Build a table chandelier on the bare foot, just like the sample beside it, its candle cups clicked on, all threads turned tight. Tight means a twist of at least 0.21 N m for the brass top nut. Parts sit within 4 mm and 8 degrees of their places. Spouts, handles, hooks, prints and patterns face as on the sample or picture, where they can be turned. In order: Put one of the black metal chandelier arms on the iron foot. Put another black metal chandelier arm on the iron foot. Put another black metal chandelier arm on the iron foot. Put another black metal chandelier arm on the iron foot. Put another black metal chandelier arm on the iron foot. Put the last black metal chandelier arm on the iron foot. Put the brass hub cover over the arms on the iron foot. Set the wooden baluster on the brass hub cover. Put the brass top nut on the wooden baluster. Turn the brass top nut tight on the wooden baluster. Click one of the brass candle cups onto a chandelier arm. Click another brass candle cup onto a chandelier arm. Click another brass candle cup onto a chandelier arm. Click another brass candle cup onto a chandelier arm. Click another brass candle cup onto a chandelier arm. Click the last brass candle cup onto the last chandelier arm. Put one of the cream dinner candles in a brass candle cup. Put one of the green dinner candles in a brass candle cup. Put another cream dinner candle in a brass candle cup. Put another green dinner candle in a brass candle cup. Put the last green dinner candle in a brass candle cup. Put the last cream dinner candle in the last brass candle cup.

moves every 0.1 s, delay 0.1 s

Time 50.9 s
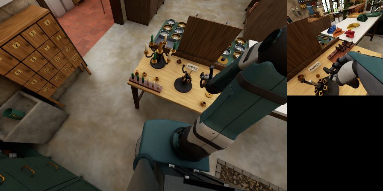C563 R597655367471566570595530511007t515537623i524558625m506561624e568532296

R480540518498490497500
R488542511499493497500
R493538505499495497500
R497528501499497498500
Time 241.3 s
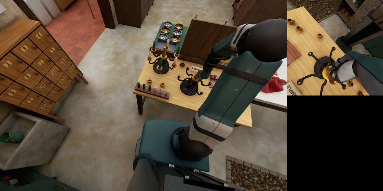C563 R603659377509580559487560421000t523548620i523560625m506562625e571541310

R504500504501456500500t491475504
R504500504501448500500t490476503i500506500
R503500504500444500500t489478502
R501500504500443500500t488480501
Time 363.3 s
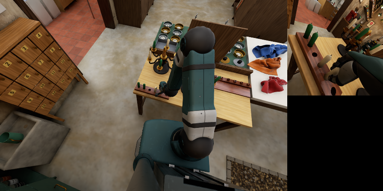C563 R537699363500600500491500600012t516535624i524562626m506561625e543558330

Rt501512496
Rt501513496i499493498
hold
R500499500t501514496
R500495500t501514495m500492497
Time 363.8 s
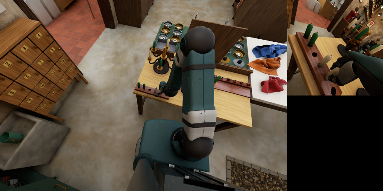C563 R537699363500600500491500600012t516534624i524562625m506561625e543558330

R500489500t501515495i499493497
R500480500
R501472500i498492497
R506464500500502500500
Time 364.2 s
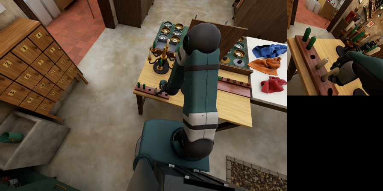C563 R537691363500600500492500600012t516534624i524562625m506561625e544551324

R512458500500504501500t501516495
R521457501500507501500m500491496
R530461501500509500500
R539469502500511500500t501518494i499491497
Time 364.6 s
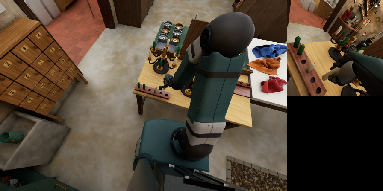C563 R545673364499600501501499600012t516534625i523562625m507560625e549536308

R545477502500513500500
R549482501500514500500
R551485499500514500500
R552487496500514500500
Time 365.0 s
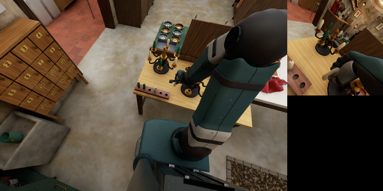C563 R565664364498600501521499598012t516534624i524562625m507561625e556531299

R552487493500514500500
R552487489500514500500
R551487485501514500500
R549487481501514499500
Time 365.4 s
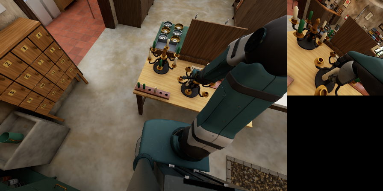C563 R584659361498600502539499592012t516534624i524562625m507561625e561530294

R548488477500514500500
R548489476500514500500
R546492476500514500500
R540499478500512499500
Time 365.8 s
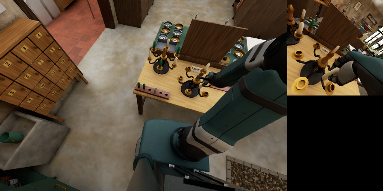C563 R603654352498600503558499581012t516534624i524562625m507561625e564527286

R533506482500509499500
R521511489500506499500
R510511495
R503507497
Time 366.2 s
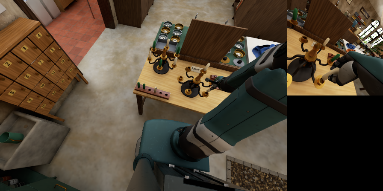C563 R615657346499600503567498574012t516534624i524562625m507561625e570529286

hold
hold
hold
hold
hold
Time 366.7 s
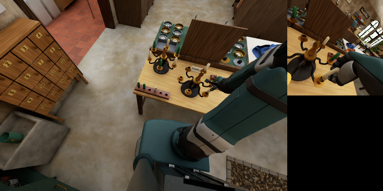C563 R615657346499600503567498574012t516534624i524562625m507561625e571529287

R500500500
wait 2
R499505500501500499500
R498511499501499498500
R499516499
R500518500501499499500
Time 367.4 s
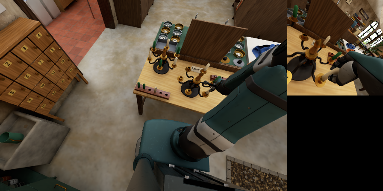C563 R615662346500600504566496575012t516534624i524562625m507561625e573531290

R500515500
R499513500500500500500
R499510500
hold
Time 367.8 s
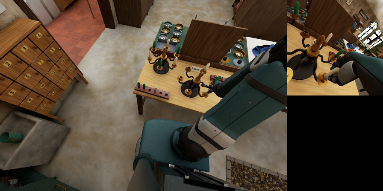C563 R615666346501600505566495575012t516534624i524561625m507560625e576534294

hold
hold
R500505500
R500506500
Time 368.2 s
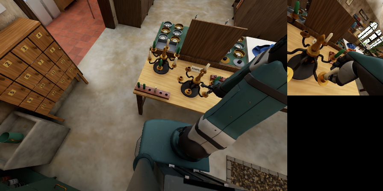C563 R615667346501600505566495575012t516534624i524561625m507560625e577534294

R500507500
R500506500
R500506500
hold
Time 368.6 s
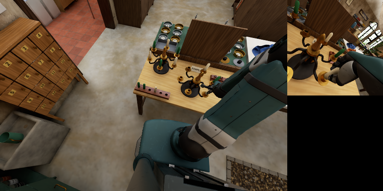C563 R615667346502600505566495575011t515534624i524561625m507560625e577534295

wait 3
R499504500t501510497i499496499m499496498
R499502500t501500500i500499500m500499500
R500502500t500498500i500502500m500502500
R500501500t500496500i500504500m501504500
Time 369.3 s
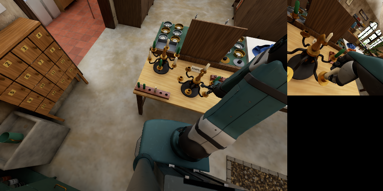C563 R615667346501600505566495575013t515533625i524562625m506561625e577534294

R500496500t500491500i500508500m500508500
R500487500i500509500m500508500
R500476500t500495499i500503500m500504500
R498469500
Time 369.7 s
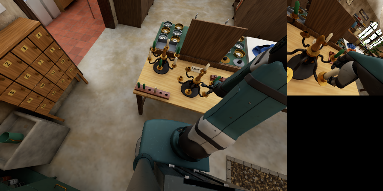C563 R614663346501600505566496575030t515525625i524571625m507569625e573531290

R491472503500497500500
R483481508499495500500
R472493515499491500500t500501501
R461504520499488500500
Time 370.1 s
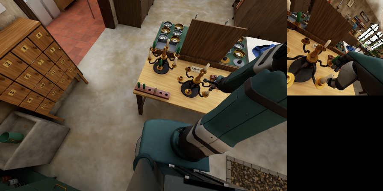C563 R609653348501600505562496578030t515524624i524569625m507569625e565527284

R454511523500487500500
R452515524500486501500
R451517524499485501500
R450517523499485500500
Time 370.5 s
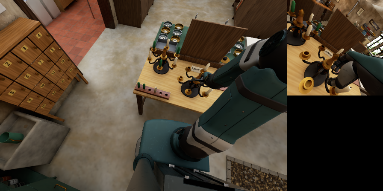C563 R590658357500600503544497590029t515525625i524569625m507569625e563529292

R448517521500485500500
R447517518500486501500
R447517516500486501500
R446517515500485500500
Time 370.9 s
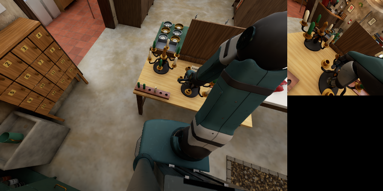C563 R569665365500600502524498597029t515525625i524569625m507569625e557533302

R445517513500485500500
R445517511500486501500
R445517510500486501500
R445517509499486500500
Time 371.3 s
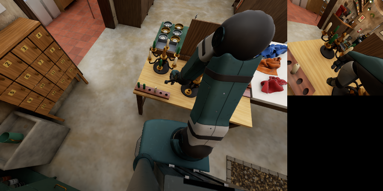C563 R547672370500600501502499600029t515525625i524569625m507569625e548538311

R445517508499486500500
R445517507500487500500
R445516506500487501500
R445516505500488501500
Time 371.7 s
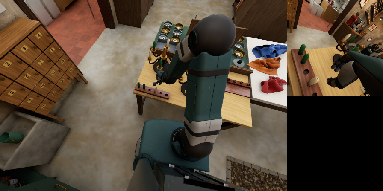C563 R524680373500600500481500598029t515525625i524569625m507569625e537545317

R450515504500489500500
R457513503500490500500
R469509502500494500500
R480505500500496501500
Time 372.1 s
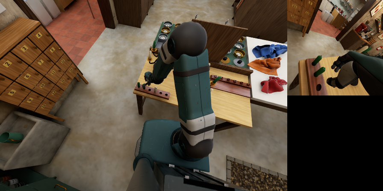C563 R506685374501600500467501594029t515525625i524569625m507569625e529550320

R490502499
hold
R499500500
hold
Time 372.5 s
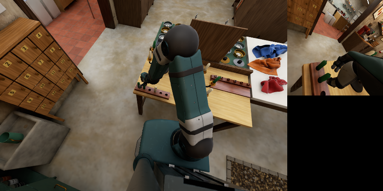C563 R501687374500600500464500593029t515525625i524569625m507569625e526551321

R500500500500500500500
hold
R500500500
hold
R500501500
R500506500
R500512500
R500520500
R501526499
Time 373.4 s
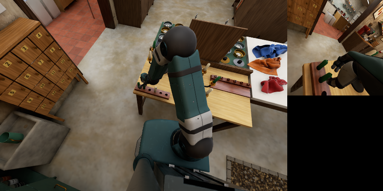C563 R501690374500600500464500593029t515525625i524569625m507569625e524555324

R501522500
R501515500
R501508499
R500502500
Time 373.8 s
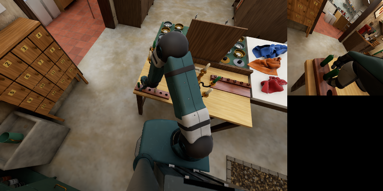C563 R501699374500600499464501593029t515525625i524569625m507569625e523561328

hold
hold
Rt500506500i500497501m500496501
hold
Rt500506499i500496500m500495500
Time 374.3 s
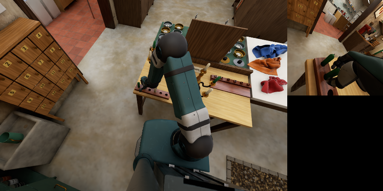C563 R501699374500600500464500593024t515528625i524568626m507567625e523561328

Rt500506500i500494500m500494500
Ri500494500m500494500
Rt500501500i500494500m500494500
Rt500504499i499498499m499498499
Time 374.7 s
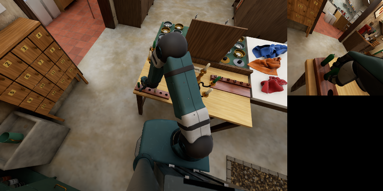C563 R501699374500600500464500593015t515532625i524562626m507561626e523561328

Rt501512496i499496498m499496497
Rt502519493i499494497m499494496
Rt502520493i499492497m500492496
Ri498491497
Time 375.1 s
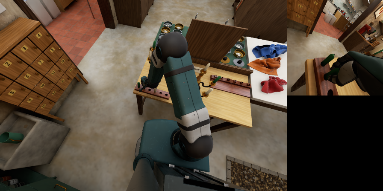C563 R501699374500600500464500593012t516535624i524562625m506561625e523561328

Rt501517494m500491496
hold
hold
R500494500
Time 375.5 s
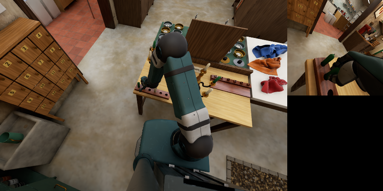C563 R501699374500600500464500593012t516535624i524562625m507561625e523561328

R501487500
R502478500
R506472501500501500500
R519469506500504500500
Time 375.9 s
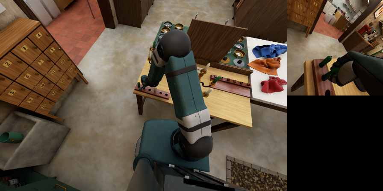C563 R502692374500600500464500593012t516535624i524562625m507561625e526554323

R533470511499508500500
R542474514499510500500
R546478516499510499500
R549480516500510499500
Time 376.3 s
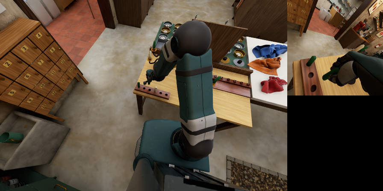C563 R516680379500600499476501597012t516535624i524562625m507561625e536546318

R550481516500511499500
R551481516499511499500
R551481517500511499500
R550481517500510499500
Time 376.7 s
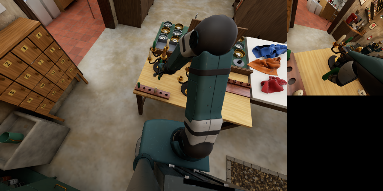C563 R537671387501600498492502600012t516535624i524562625m507561625e546542315

R550482516500510499500
R551482516500510499500
R551481516499509499500
R550481516499509499500t500517494
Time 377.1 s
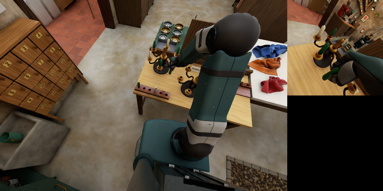C563 R558663394501600498507502600012t516535624i524562625m507561625e555540313

R550481516500509499500
R551482516500509499500
R550485515500508499500
R544493513500507499500
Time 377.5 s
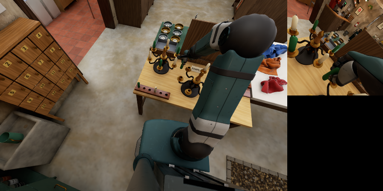C563 R579655402501600496521503598012t515535624i524562625m507561625e562541313

R535502510500505500500
R521508506500503500500
R510510502
R504507500
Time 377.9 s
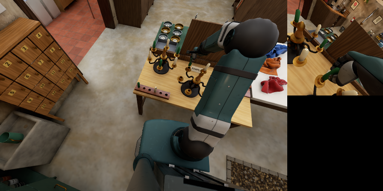C563 R591656406501600496527504596012t515535624i524562625m507561625e566544316

R501502500500500500500
R501500500
hold
R500500499
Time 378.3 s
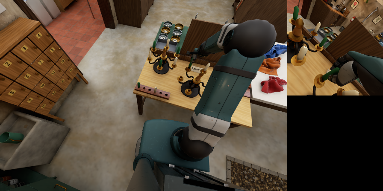C563 R592658406502600496527504596012t515535624i524562625m507561625e567545317

hold
hold
hold
R500505498501500500500
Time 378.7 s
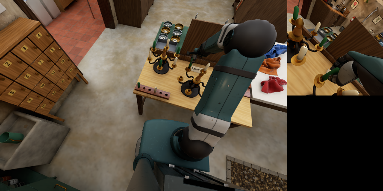C563 R592658406502600496527503596012t515535624i524562625m507561625e567545316

R499510497501500499500
R499515497501500499500
R500518499
R500516499
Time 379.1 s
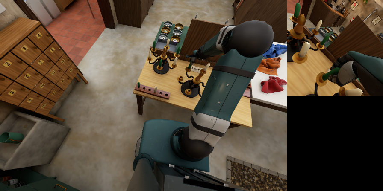C563 R592663405502600498527502596012t515535624i524562625m507561625e568547319

R500514499500500500500
R500510499
R500507499
hold
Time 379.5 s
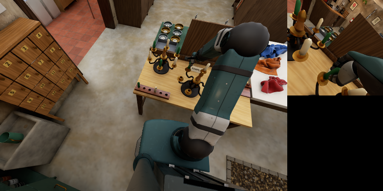C563 R592666405503600498527501596012t515535624i524562625m507561625e568549320

hold
R500506499
R500508499
R500510499
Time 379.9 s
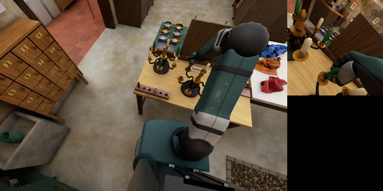C563 R592667405503600498527501596012t515535624i524562625m507561625e568549320

R500509499
R500508499
hold
hold
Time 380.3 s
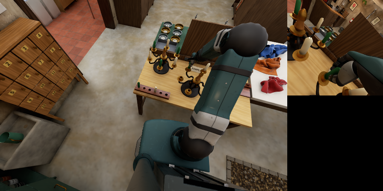C563 R592667406503600499527501596011t515534624i524561625m507561624e568550321

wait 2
R499505499t501509498i499496499m500496499
R499502499t500499500i500499500m500499500
R500502499t500498500i500502500m500502500
R500501499t500496500i500504500m500504500
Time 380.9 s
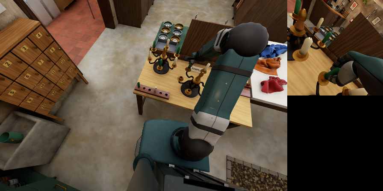C563 R592667405502600498527501596014t515533624i524562625m507561625e568549320

R500496499t500493500i500507500m500507500
R500488499t500493500i500507500m500508500
R500477500i500503500m500504500
R499470500t500498500
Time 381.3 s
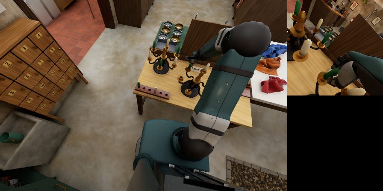C563 R592662405502600498527502596029t515525624i524569625m507570625e567546318

R493471497500499500500
R485478492500498500500
R472489487500496500500
R461499482499494501500
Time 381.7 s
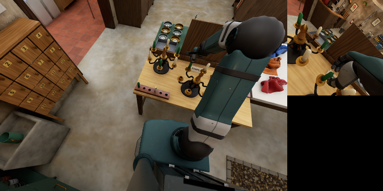C563 R585652401502600498524501597029t515525624i524569625m507569625e563540311

R456505479499493501500
R454509479500492501500
R452511479500492501500
R451512480499491501500
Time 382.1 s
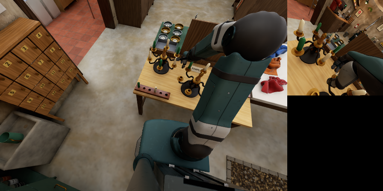C563 R566656392502600498512502599029t515525624i524569625m507569625e556536307

R451511482499490501500
R450511484499490501500
R448511486499490501500
R448512488500489501500
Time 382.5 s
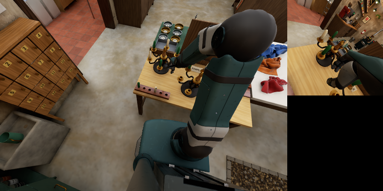C563 R545661384502600497497503600029t515525624i524569625m507569625e549535306

R447512490500489501500
R447511492499489501500
R447511494499488501500
R446512496499488500500
